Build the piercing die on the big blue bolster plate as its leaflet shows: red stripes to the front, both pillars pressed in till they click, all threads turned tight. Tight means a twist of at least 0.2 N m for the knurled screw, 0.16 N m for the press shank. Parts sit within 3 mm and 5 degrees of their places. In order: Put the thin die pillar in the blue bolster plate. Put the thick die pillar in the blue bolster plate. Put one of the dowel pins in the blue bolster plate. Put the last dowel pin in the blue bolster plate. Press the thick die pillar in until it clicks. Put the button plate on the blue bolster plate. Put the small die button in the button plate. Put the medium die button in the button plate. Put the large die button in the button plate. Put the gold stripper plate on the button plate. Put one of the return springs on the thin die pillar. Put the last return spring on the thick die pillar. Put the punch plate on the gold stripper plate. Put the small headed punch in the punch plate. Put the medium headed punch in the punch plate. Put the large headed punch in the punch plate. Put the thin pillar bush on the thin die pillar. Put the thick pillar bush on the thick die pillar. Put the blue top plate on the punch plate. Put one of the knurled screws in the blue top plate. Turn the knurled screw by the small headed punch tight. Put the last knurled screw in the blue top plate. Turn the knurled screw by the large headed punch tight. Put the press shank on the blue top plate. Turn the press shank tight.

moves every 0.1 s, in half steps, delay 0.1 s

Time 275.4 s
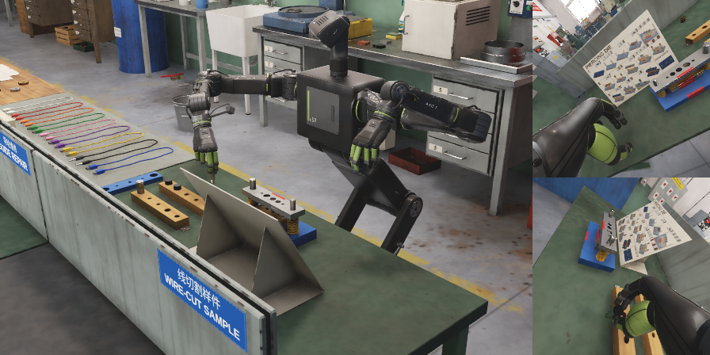C524 R452700734500600500523500403014t515534624i524563625m506562625r490543556l478542551e442654833 L564669660501600500575500567031t515476624i523430626m506430625r490460566l479461559e649653693

R506498503500498500500
hold
hold
B503501500
B511505499
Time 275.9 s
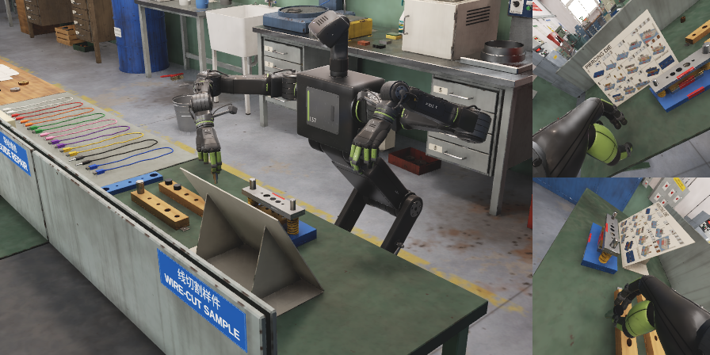C524 R452700734500600500524501403014t515534624i524563625m506562625r490543556l478542551e442654833 L564669660501600500575500567031t515476624i523430626m506430625r490460566l479461559e649653693

B522510499
B533514498
B543518498
R497502494 B550521497
Rt500509498 B554524497
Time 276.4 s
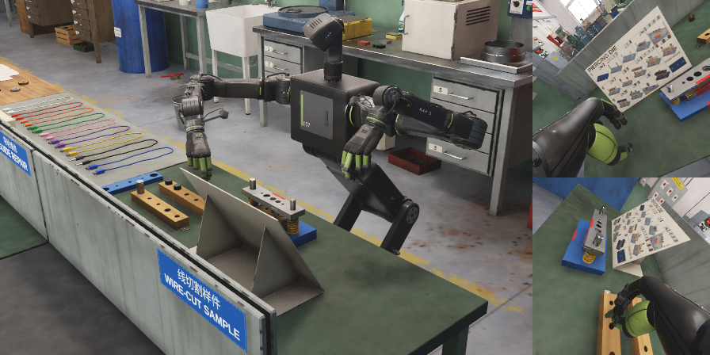C524 R442700716500600500523500403014t515534624i524563625m506562625r490543556l478542551e433654814 L553669641501600500575500566031t515476624i523430626m506430625r490460566l479461559e638653674

B556524497
B556524497
B553523497
B548521498
B540517498
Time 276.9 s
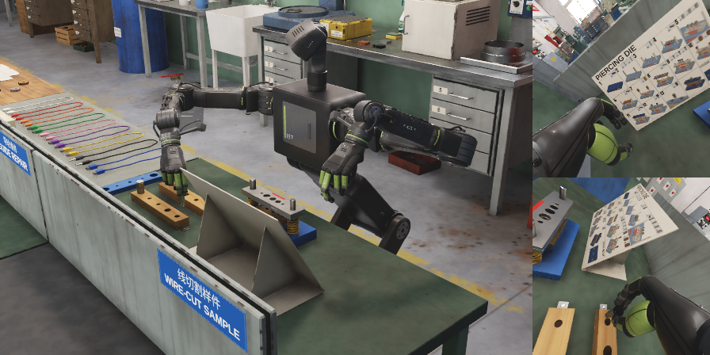C524 R426700688500600501522501402014t515533625i523562625m506562625r490543556l478542551e418654788 L536669612501600500576499565031t515476624i523430626m506430625r490460566l479461559e623653644

B531513498
B520508499
B508504500
hold
hold
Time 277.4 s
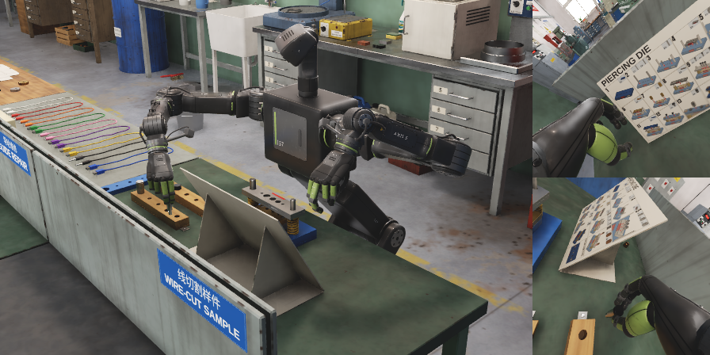C524 R422700680500600500522501402014t515533625i523562625m506562625r490543556l478542551e414654780 L531669604501600500576500565031t515476624i523430626m506430625r490460566l479461559e618653636

hold
Rt500511497i500496499
hold
hold
hold
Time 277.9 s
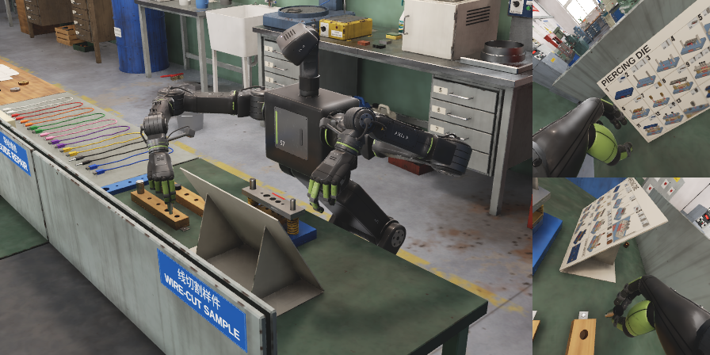C524 R421700680500600501522501402014t515533625i524562625m506562625r490543556l478542551e414654779 L531669603501600500576499565031t515476624i523430626m506430625r490460566l479461559e617653635

hold
R522490506500498500500
R544484506500496500500
R568476506500494500500
R586472508500490500500
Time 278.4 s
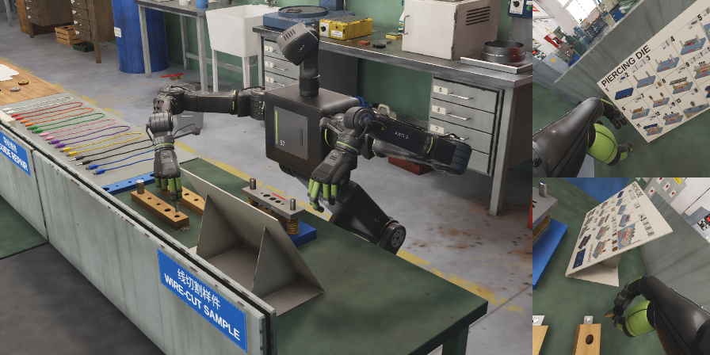C524 R428698681500600501524501403014t515533625i524562625m506562625r490543556l478542551e414653779 L531669604501600500576500565031t515476624i523430626m506430625r490460566l479461559e617653635

R594470508500490500500
R594470508500490500500e504470482
R592468508500490500500
R593470510500490498500
R593470510500490498500
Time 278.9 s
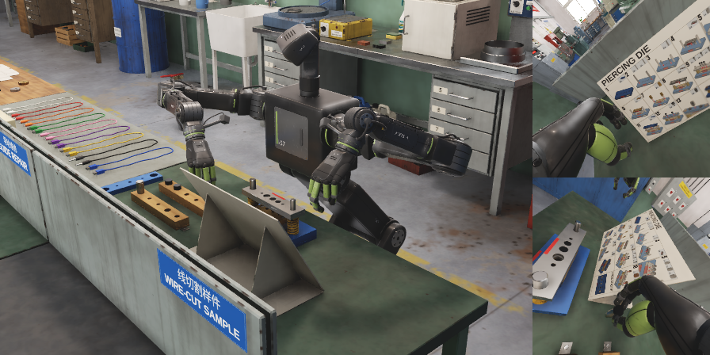C524 R456689682500600500534500406014t515533625i524562625m506562625r490543556l478542551e415645773 L532669604501600500576500565031t515476624i523430626m506430625r490460566l479461559e617653635

R592470508500490500500
R592470508498490500500t501510497i499495499
R594474508498490500500
R596480509500490500500e519462445
R594488508500490498500
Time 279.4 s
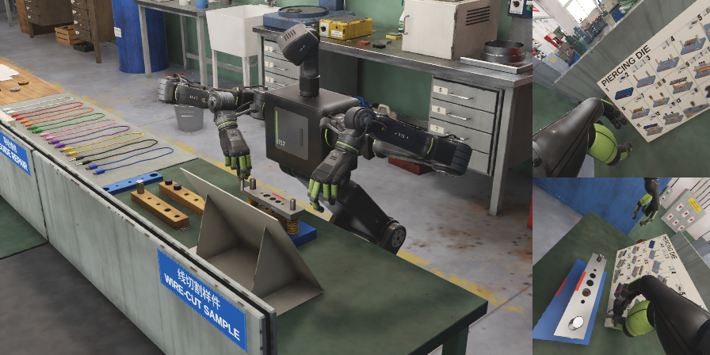C524 R482682684499600500543500410014t515533625i524562625m506562625r490543556l478542551e418637761 L532669604501600500576500565031t515476624i523430626m506430625r490460566l479461559e617653635

R578502507500492498500
R560514507500494500500
R535520507500496500500
R514520503
R504512502
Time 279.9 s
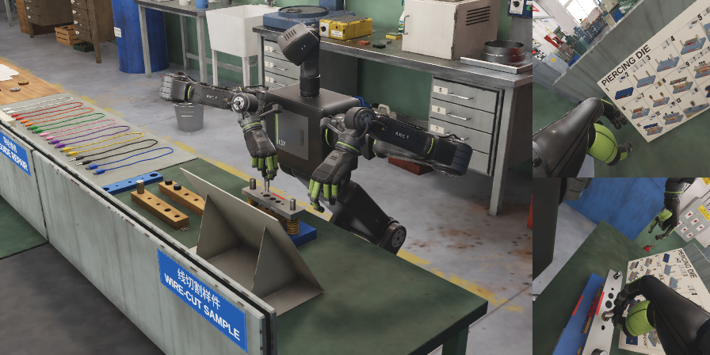C524 R496685685500600500547500412014t515533625i524562625m506562625r490543556l478542551e421634751 L532669604500600500576500565031t515476624i523430626m506430625r490460566l479461559e617653635

hold
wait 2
L500498502
R498498502
R496498502
hold
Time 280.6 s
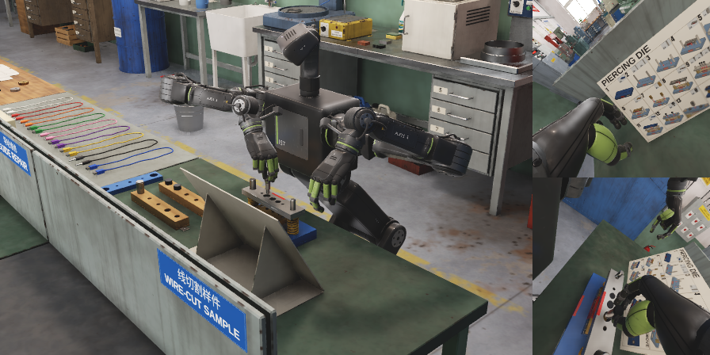C524 R496687685500600500547500412014t515533625i524562625m506562625r490543556l478542551e421635750 L532669604500600500576500565031t515476624i523430626m506430625r490460566l479461559e617653635

hold
hold
Rt502510496
hold
hold
hold
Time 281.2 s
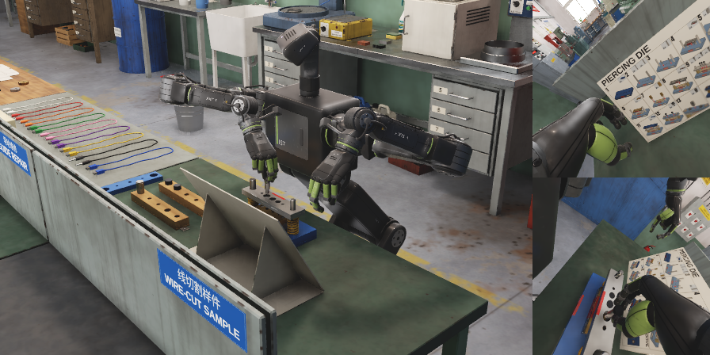C524 R496687685500600500547500412014t516533624i524562625m506562625r490543556l478542551e421635751 L532669604501600500576500565031t515476624i523430626m506430625r490460566l479461559e617653635

R500498502
R498500502496500498500
R494504499494500495500
R494508501
R496508502
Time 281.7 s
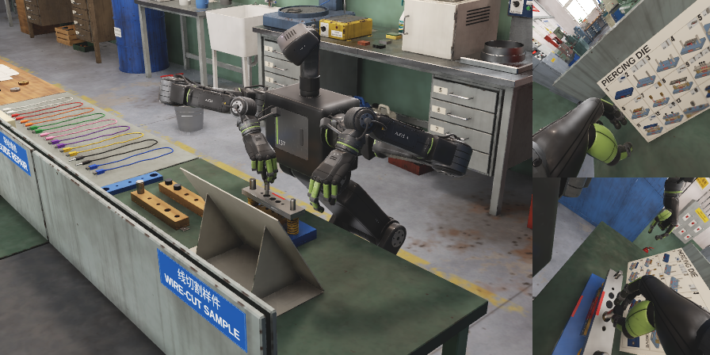C524 R496687684502600498547497412014t516533624i524562625m506562625r490543556l478542551e420637752 L532669604500600500576500565031t515476624i523430626m506430625r490460566l479461559e617653635

R500508502
R502508502t500510498i498494498
R500508502
R498510502
R500510502
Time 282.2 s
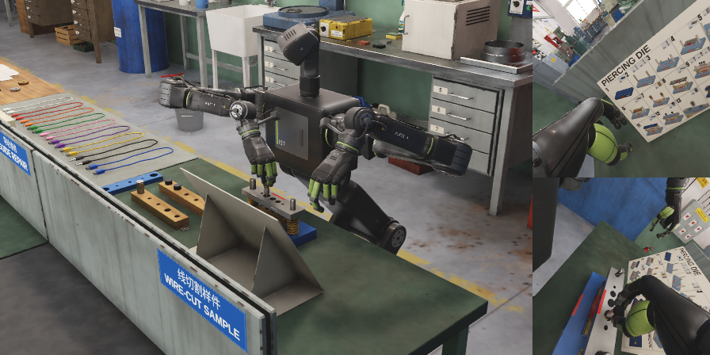C524 R495690684502600498547497412014t516533624i523562625m506562625r490543556l478542551e420639752 L532669604500600500576500565031t515476624i523430626m506430625r490460566l479461559e617653635

R500508502
R500508502
R500508502
R500510504
R500510504
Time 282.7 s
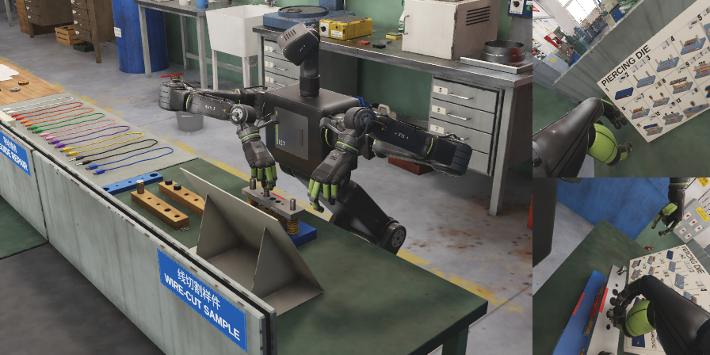C524 R496694684502600498547497412014t516533625i523562625m506562625r490543556l478542551e420641751 L532669604500600500576500565031t515476624i523430626m506430625r490460566l479461559e617653635

R500508502
R500508502
R498508502
R500508502
R500510502e500504496
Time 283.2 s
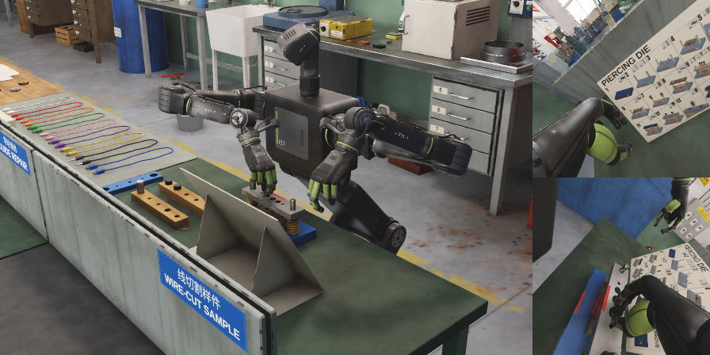C524 R495696684502600498547497412014t516533625i523562625m506562625r490543556l478542551e419643751 L532669604500600500576500565031t515476624i523430626m506430625r490460566l479461559e617653635

R500508502e500500498
R500504502
hold
hold
hold
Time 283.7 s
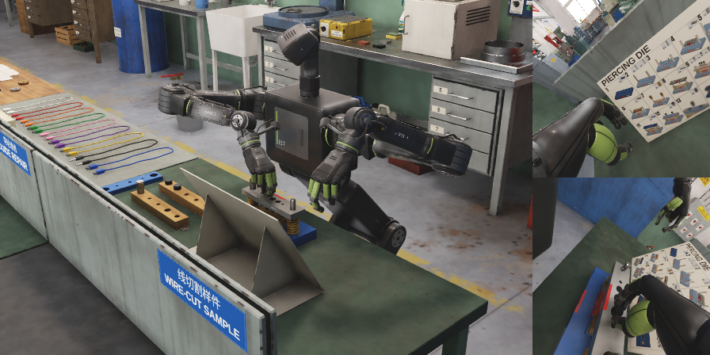C524 R496698684502600498547497412014t515533625i523562625m506562625r490543556l478542551e419643751 L532669604500600500576500565031t515476624i523430626m506430625r490460566l479461559e617653635

Rt500505499i500498500m500498499
Rt499500500i500499500m500499500
Rt500498500i500502500m500502500
Rt500496500i500504500m500504500
Rt500490500i500509500m500509500r500499502l500499501
Rt500490500i500507500r500497503l501497503
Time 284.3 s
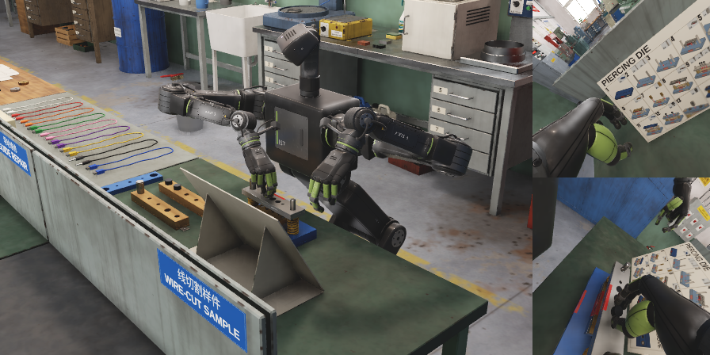C524 R496698684502600498547497412018t515531625i523564625m506564625r490543556l478542551e419643750 L532669604500600500576500565031t515476624i523430626m506430625r490460566l479461559e617653635

Rt500491499i500504500m500504500r500499505l500498505
Rt500494499r500499504
Rt500499500l500500502
Rt500502500r500500502l501500502
Rt500503500r500500502
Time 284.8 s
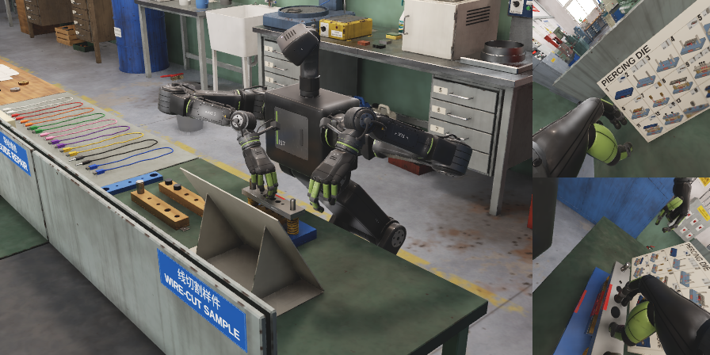C524 R496698684502600498547497412036t515520624i523571626m506571625r490541562l478539556e419643751 L532669604501600500576500565031t515476624i523430626m506430625r490460566l479461559e617653635

Rt500503500l500500502
Rr500500502l500500502
Rr500500502
Rl500500502
R498486502t500492500i500507500m500508500r500500502
R494464503498502500500r500499501
R472454501498508500500m500506500
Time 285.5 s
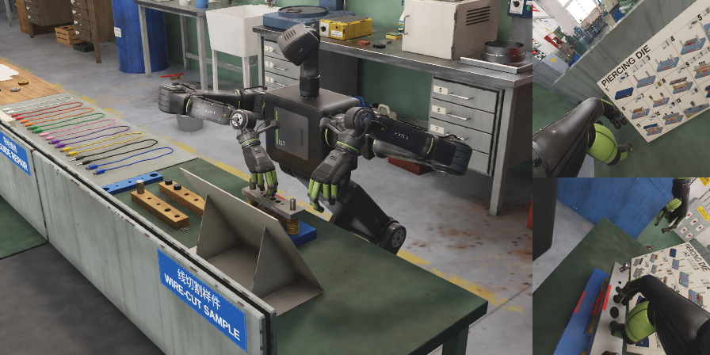C524 R495696684502600498547497412040t515519624i523575626m507575625r490541566l478539560e419643751 L532669604501600500576500565031t515476624i523430626m506430625r490460566l479461559e617653635

R438460500500518500500
R412474500502524500500
R400490499500526500500e484504567
R396506499500526500500e486510565
R398514499500526500500
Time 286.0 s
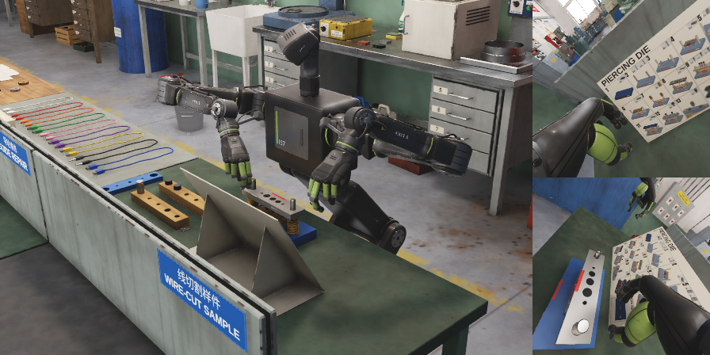C524 R472690684502600497527497404048t515515624i523578626m507579625r490540566l478539560e416641768 L531669604500600500576500565031t515476624i523430626m506430625r490460566l479461559e617653635

R400516499502526500500
R400516499500526500500
R398518499500528500500
R398518499500528502500
R398518499500526502500e500508524
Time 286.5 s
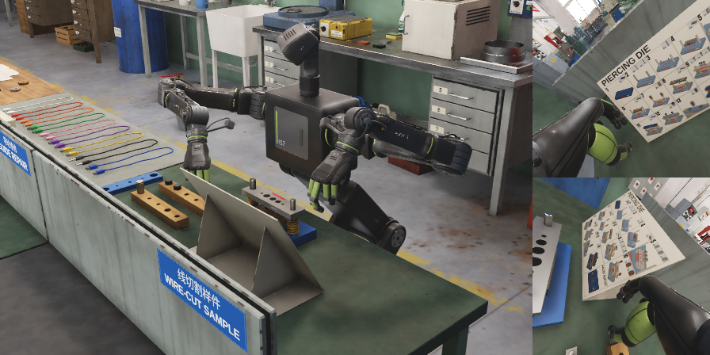C524 R446695683501600498504498400048t515515624i523578626m507579625r490540566l478539560e414646779 L532669604501600500576500565031t515476624i523430626m506430625r490460566l479461559e617653635

R400518499500526500500
R400516499500526500500
R398518499500526500500
R398518499500526500500
R400518499500528502500
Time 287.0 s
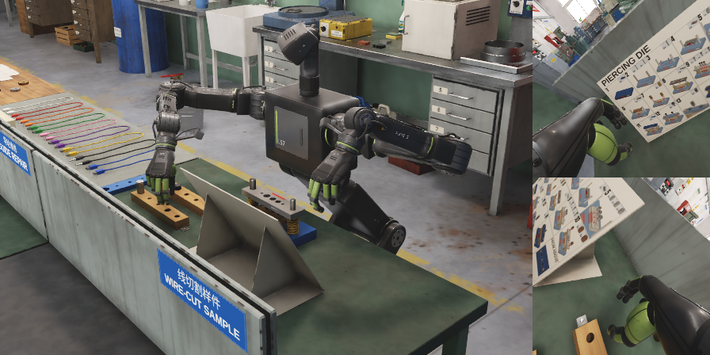C524 R418700682501600498479498402048t515515624i523578626m507579625r490540566l478539560e414649783 L532669604501600500576500565031t515476624i523430626m506430625r490460566l479461559e617653635

R400518499502528502500e499506490
R400516499502526502500e499502486
R400516499500526502500e498508478
R400518497498526500500e498510474
R400520499500526500500
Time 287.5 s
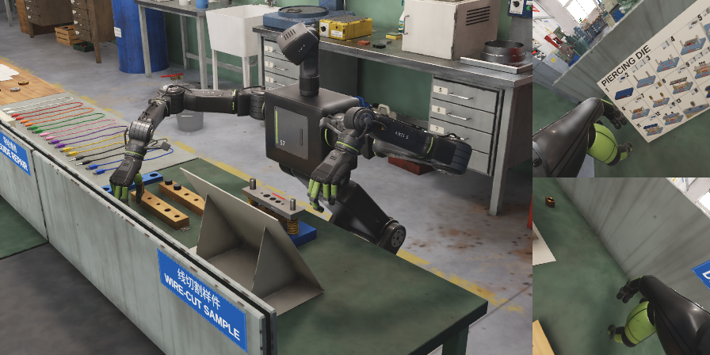C524 R387707681501600499453500412048t515515624i523578626m507579625r490540566l478539560e414653778 L531669604500600500576500565031t515476624i523430626m506430625r490460566l479461559e617653635

R402522499500526502500
R410524498500524502500
R422526499500522502500
R442524499500516502500
R466522499500510502500
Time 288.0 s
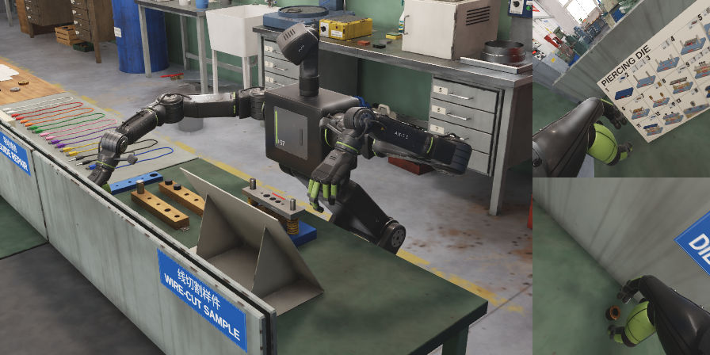C524 R364714681501600500436501424048t515515624i523578626m507579625r490540566l478539560e414657768 L531669604501600500576500565031t515476624i523430626m506430625r490460566l479461559e618653635

R486514499498506502500
R496506502
R500498502500500500500
hold
hold
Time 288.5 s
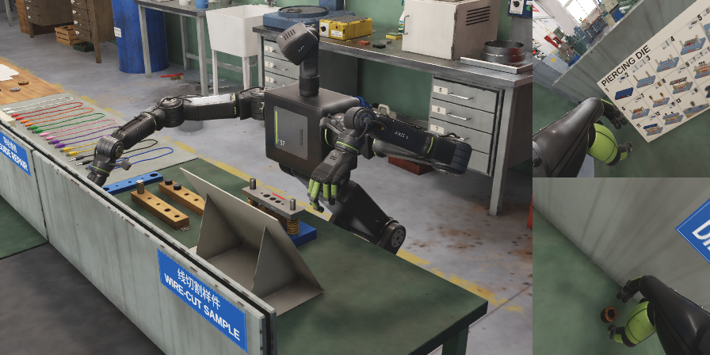C524 R362716680501600500434500425048t515515624i523578626m507579625r490540566l478539560e414659766 L531669604501600500576500565031t515476624i523430626m506430625r490460566l479461559e618653635

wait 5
R502498504
hold
hold
hold
R502510502
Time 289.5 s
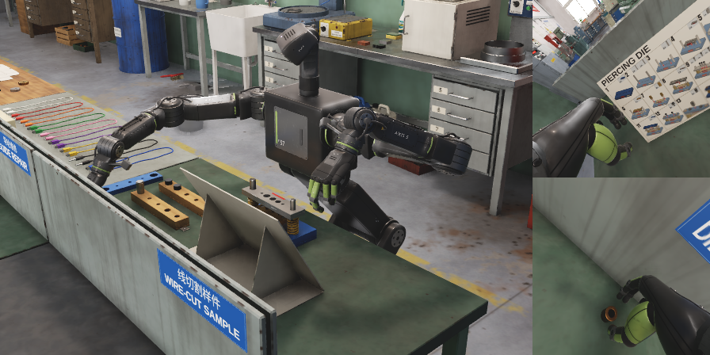C524 R362716680501600500434500425048t515515624i523578626m507579625r490540566l478539560e414659766 L531669604501600500576500565031t515476624i523430626m506430625r490460566l479461559e618653635

R502522502500500502500
R502530502
R502530502
R500522502e501504494
R500514502
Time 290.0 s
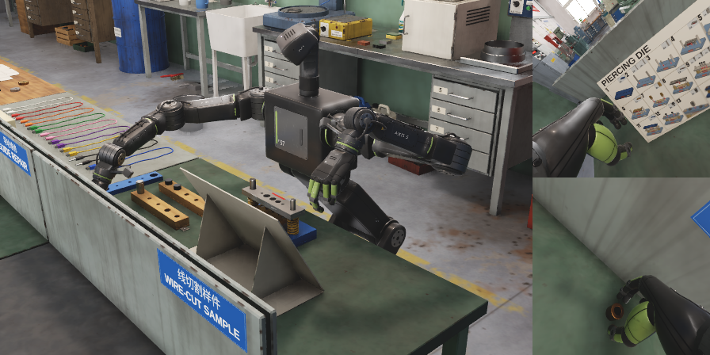C524 R363723680500600500434500425048t515515624i523578626m507579625r490540566l478539560e414662766 L531669604501600500576500565031t515476624i523430626m506430625r490460566l479461559e618653635

hold
hold
hold
Rt500505500i500495500m500495500
hold
Rt500505500i500495500m500495500
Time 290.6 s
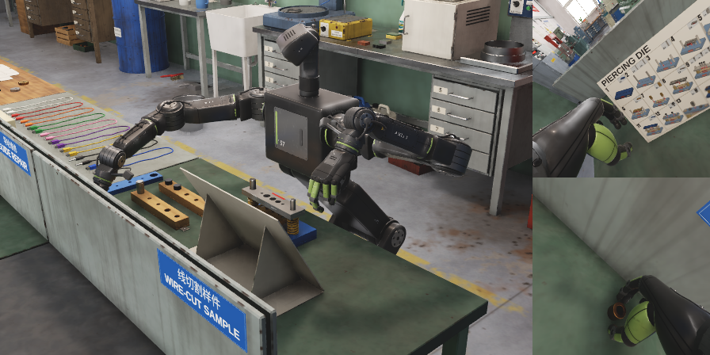C524 R363724680500600500434500425043t515517624i523575626m506576625r490540566l478539560e414662765 L531669604501600500576500565031t515476624i523430626m506430625r490460566l479461559e617653635

Rt500504500i500494500m500495500
Rt500504500i500494500m500495500
Ri500494500m500495500
Rt499504500i500494500m500495500
Rt499504500i500494500m500495500
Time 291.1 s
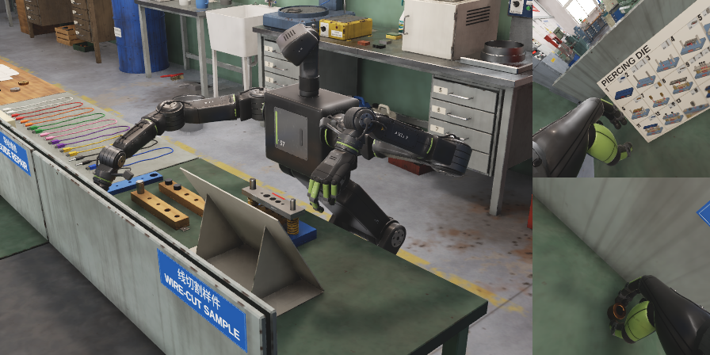C524 R362724680500600500434500425029t516523624i524567626m506568625r490540566l478539560e414662765 L531669604501600500576500565031t515476624i523430626m506430625r490460566l479461559e617653635

Rt500504500i500499500m500495500
Rt500499500m500495500
Rt500503499i500496499m500499499
Rt501508498i499493498m500498498r500501499l501500498
Rr500500497
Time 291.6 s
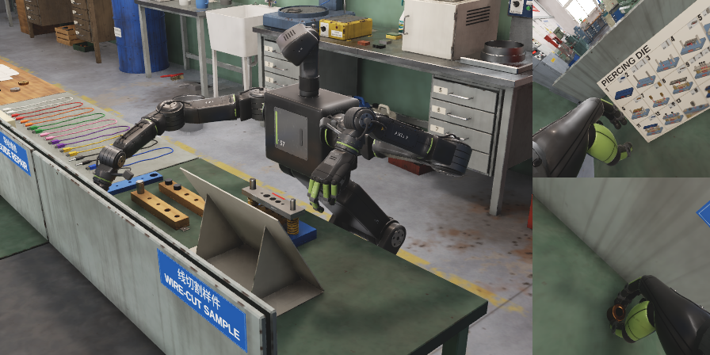C524 R362724680500600500434500425025t515524624i524564626m507564625r490540566l478539560e414662765 L531669604501600500576500565031t515476624i523430626m506430625r490460566l479461559e617653635

Rt501509498i499495499m500497499l501500497
Rr500500497
Rt501509498r500500497l501500497
Ri499494498r500500497
Rr500500497l500500498
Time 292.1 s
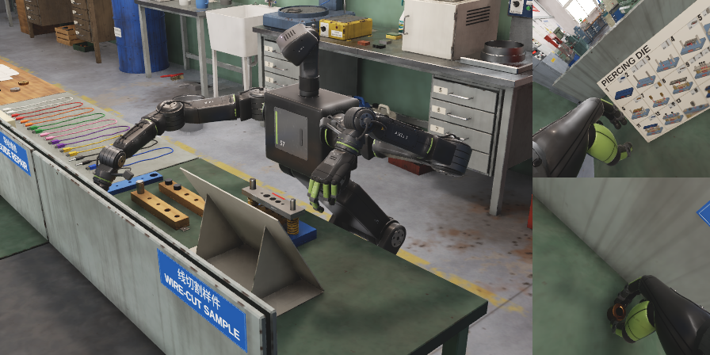C524 R363724680500600500434500425023t515525624i524564626m507564625r491540561l479539556e414662765 L531669604501600500576500565031t515476624i523430626m506430625r490460566l479461559e617653635

Rt501509498r500500497l500500498
R504488502m499496499l500500498 L494488499
R508470501t501510498r499501498l500501498 L480470494500502500500
R524456500500498500500 L463448487
R550452499500494500500t501511498l500501499 L447430481500504500500
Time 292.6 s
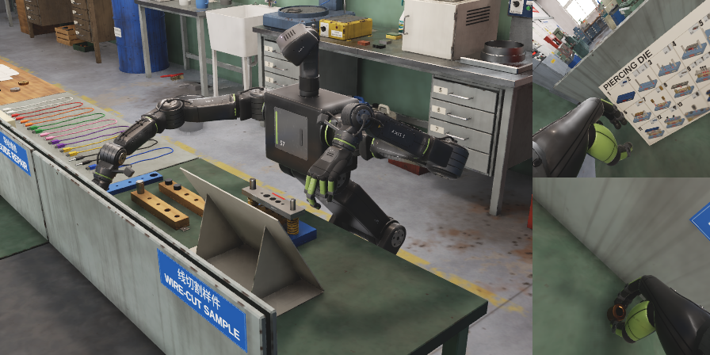C524 R365719680500600500434500425023t515525624i524563626m506563625r490540558l479540552e414659767 L527663602500600500577500564031t515476624i523430626m506430625r490460566l479461559e610654628

R570456498500492500500t501512497i499493498r500501499l500501499 L446426479
R578462499500490500500m500496498 L451432482498504500500
R578468499500490500500r500501499l500501499 L461446488e427486467
R574472499500492498500r500502499 L474462494
R564478500500492498500 L486476497
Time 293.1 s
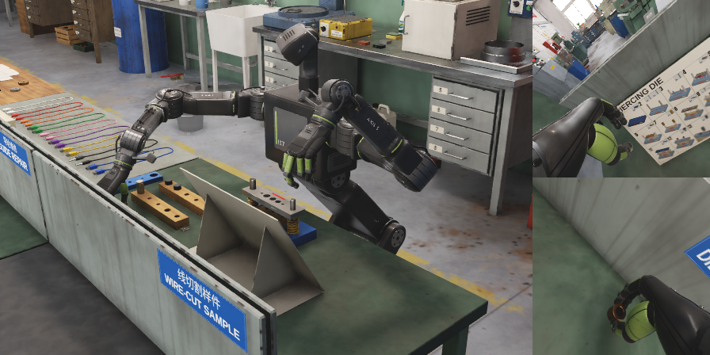C524 R383710679499600499440499420023t515526624i524563626m506564625r490542556l478541551e414654774 L515648597500600500578500562031t515476624i523430626m506430625r490460566l479461559e590654617

R548482500
R530488499
R512494501502498500500
hold
R500498502
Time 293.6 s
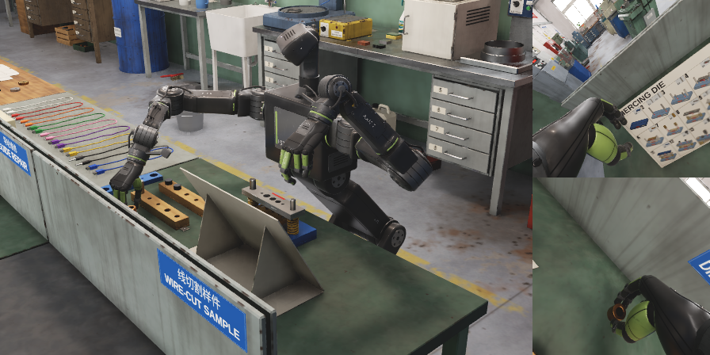C524 R392707678499600500443500418023t515526624i524563626m506564625r490543556l478542551e414652776 L514646597500600500578500562031t515476624i523430626m506430625r490460566l479461559e586652616

hold
B499502498
B496508490
R502496502 B492516479
Rt500511498 B489525468
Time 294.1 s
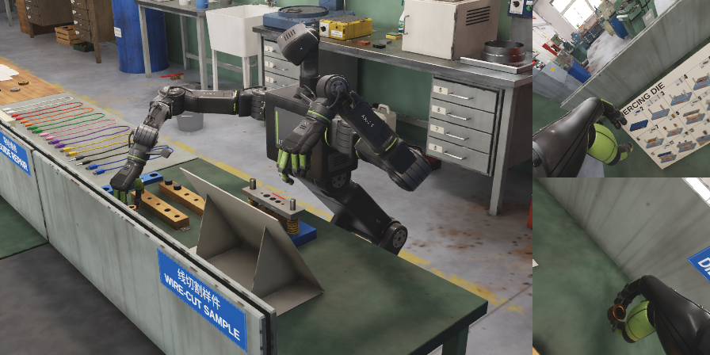C524 R393708682500600500440500420023t515526624i524563626m506564625r490543556l478542551e418652778 L512646596501600500580500560031t515476624i523430626m506430625r490460566l479461559e586652612

B485533459
R506494496500500500500 B482540450
B480546442
R502498500 B478552435
B476557429
